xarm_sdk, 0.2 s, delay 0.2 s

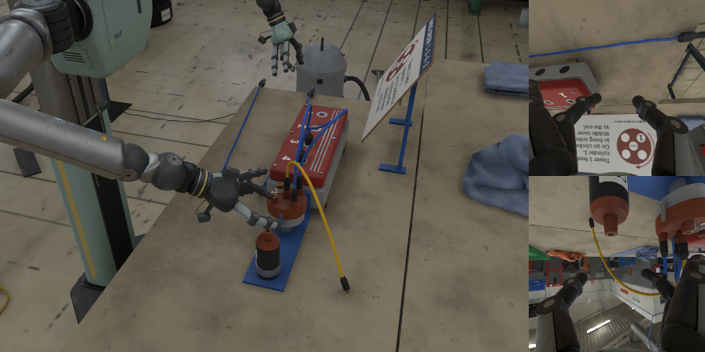R 624 -338 1002, 80 36 -49, -42 91 -2, 80, tips 0 -54 145, 23 99 132, 0 44 147, -23 103 129. L 490 419 1004, 47 -10 -88, 22 98 0, 45, tips 0 32 145, 23 -103 129, 0 -31 146, -23 -102 129. Base. Camera 865 -1123 1682, -25 77 -59, 95 30 -1
right.set_servo_cartesian([624.5, -338.1, 1001.8, -178.2, 60.6, -153.8])
right.set_gripper_position(542)
right.move_thumb(0.0, -53.9, 145.4)
right.move_index(23.0, 98.9, 132.4)
right.move_middle(0.0, 44.2, 146.9)
right.move_ring(-23.0, 102.7, 129.0)
left.set_servo_cartesian([490.3, 419.4, 1003.8, 179.8, 28.5, 167.1])
left.set_gripper_position(305)
left.move_thumb(0.0, 32.3, 144.9)
left.move_index(23.0, -102.8, 128.9)
left.move_middle(0.0, -30.6, 146.5)
left.move_ring(-23.0, -102.3, 129.4)
base.move(0.0, 0.0, 0.0)

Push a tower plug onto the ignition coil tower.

right.set_servo_cartesian([681.5, -389.9, 996.6, -177.2, 58.1, -151.0])
right.set_gripper_position(362)
right.move_thumb(0.0, -40.8, 145.2)
right.move_index(23.0, 102.2, 129.3)
right.move_middle(0.0, 29.9, 146.9)
left.set_servo_cartesian([489.9, 419.5, 1004.1, 179.9, 28.5, 167.2])
left.move_thumb(0.0, 32.7, 144.9)
left.move_index(23.0, -103.0, 128.6)
left.move_middle(0.0, -30.7, 146.4)
left.move_ring(-23.0, -101.5, 129.9)
